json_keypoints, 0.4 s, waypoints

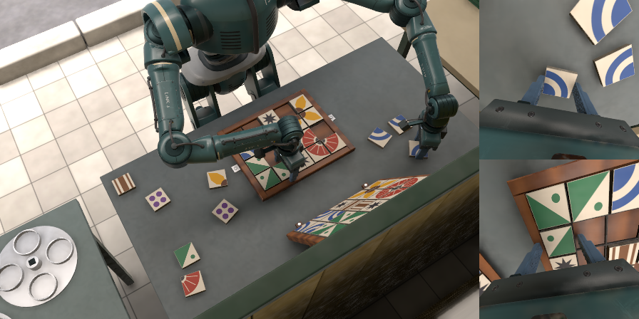R 417 -57 32, 0 0 -100, -100 0 0, 70. L 569 338 22, 1 1 -100, -77 64 0, 55. Base. Camera 926 -475 1220, -44 23 -87, 51 86 -3
{"right": {"points": [416.8, -57.3, 151.8, 461.6, -57.0, 31.7, 371.4, -56.6, 31.9]}, "left": {"points": [568.4, 337.1, 141.8, 540.1, 362.2, 21.9, 597.9, 314.2, 21.7]}, "base": [0.0, 0.0, 0.000]}

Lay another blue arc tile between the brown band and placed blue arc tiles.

{"right": {"points": [417.6, -59.8, 166.3, 462.5, -59.6, 46.2, 372.3, -59.1, 46.3]}, "left": {"points": [566.7, 334.5, 159.3, 540.9, 356.4, 39.4, 593.7, 314.9, 39.2]}, "base": [-0.2, 0.0, 0.000]}
